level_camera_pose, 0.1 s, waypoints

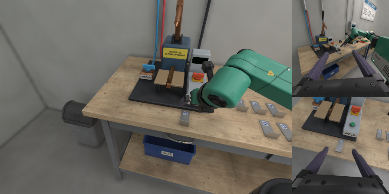R 175 346 394, 5 76 65, 100 1 -9, 80. L -269 187 141, 82 7 57, 57 -13 -81, 80. Camera 503, 0 62 78, 100 0 0
R544586349505576565600501491080 L433547285582507557557487419080

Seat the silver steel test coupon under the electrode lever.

R541602351516580558596500473080 L433547285582507556557487419080
